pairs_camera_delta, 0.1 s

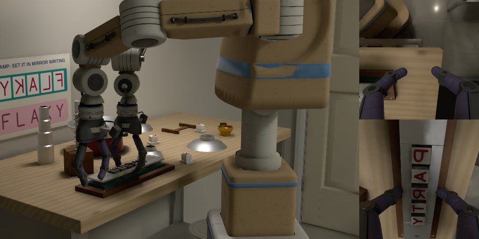R -149 131 1566, -1 98 20, 82 12 -56, 54, tips 0 -35 146, 0 36 146. L -209 139 1316, 0 98 21, -54 17 -83, 41, tips 0 29 146, 0 -28 146. Base. Camera 1280, 1 -98 -21

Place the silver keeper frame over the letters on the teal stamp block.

R: position x=+0 y=+4 z=+0 grip=-14 thumb thumb_x=+0 thumb_y=+19 thumb_z=-4 index index_x=+0 index_y=-28 index_z=-7 | L: position x=+0 y=+0 z=+0 rotation rx=-0.1 ry=+0.0 rz=+0.0 grip=+1 thumb thumb_x=+0 thumb_y=+0 thumb_z=+0 index index_x=+0 index_y=+0 index_z=+0 | base forward=+0 left=+0 turn_left=+0.0
